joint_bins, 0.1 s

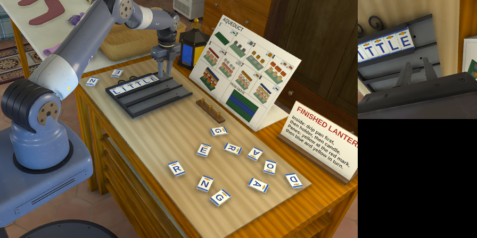R joints -14 68 44 0 69 -70, 664 152 79, -2 0 -100, 99 -10 -2, 30. Torso joints 539. Base. Camera -203 -763 878, 56 53 -64, 72 -69 6

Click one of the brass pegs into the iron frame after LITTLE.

135 126 131 128 125 121 70 128 128 128 128
